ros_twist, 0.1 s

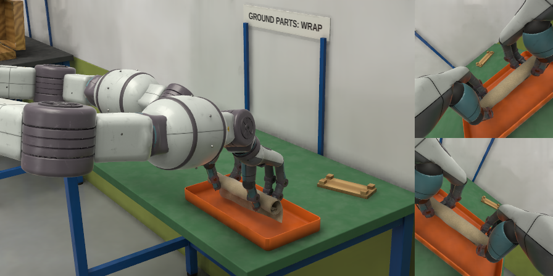R 720 -599 878, 3 0 -100, 100 2 3, 20, tips 24 35 153, 34 77 155, 7 74 155. L 738 -440 875, 3 -1 -100, -96 26 -3, 23, tips 27 -30 154, 34 -74 156, 13 -71 156. Base. Camera -252 -1573 1536, 60 73 -34, 76 -65 -4

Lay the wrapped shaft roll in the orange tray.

right_twist: {linear: {x: 0.032, y: 0.010, z: -0.085}, angular: {x: 0.00, y: 0.00, z: 0.08}}
right_gripper: {position: 0.005}
right_thumb: {thumb_x: 0.000, thumb_y: 0.000, thumb_z: 0.000}
right_index: {index_x: 0.000, index_y: 0.000, index_z: 0.000}
right_middle: {middle_x: 0.000, middle_y: 0.000, middle_z: 0.000}
left_twist: {linear: {x: 0.024, y: 0.012, z: -0.085}, angular: {x: 0.00, y: 0.00, z: 0.00}}
left_gripper: {position: 0.008}
left_thumb: {thumb_x: 0.000, thumb_y: 0.000, thumb_z: 0.000}
left_index: {index_x: 0.000, index_y: 0.000, index_z: 0.000}
left_middle: {middle_x: 0.000, middle_y: 0.000, middle_z: 0.000}
cmd_vel: {linear: {x: 0.000, y: 0.000}, angular: {z: 0.00}}
